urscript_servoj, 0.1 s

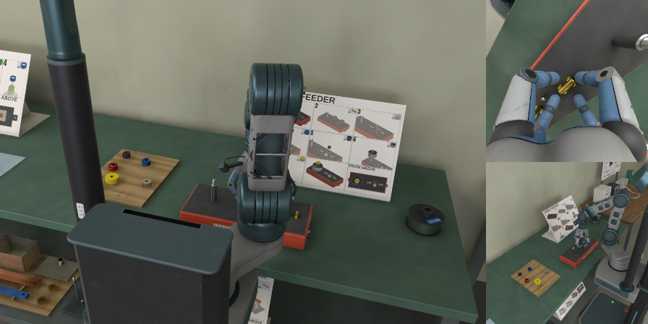R joints 34 -51 -14 145 0 48 18, 400 -29 76, 0 0 -100, 100 -1 0, 45, tips 0 -32 157, 33 0 157, 0 32 157, -33 0 157. Torso joints 577. Base. Camera -602 -228 816, 83 19 -52, 25 -97 5
servoj([0.5876, -0.8941, -0.2398, 2.5391, 0.0034, 0.8398, 0.3090])
rq_move(183)
set_thumb([0.000, -0.032, 0.157])
set_index([0.033, 0.000, 0.157])
set_middle([0.000, 0.032, 0.157])
set_ring([-0.033, 0.000, 0.157])
set_torso([0.577])
set_base([0.000, 0.000, 0.0000])

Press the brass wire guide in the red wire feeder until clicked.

servoj([0.6356, -0.9664, -0.2317, 2.4983, 0.0033, 0.8743, 0.3337])
set_ring([-0.032, 0.000, 0.157])
set_base([0.000, 0.000, 0.0003])
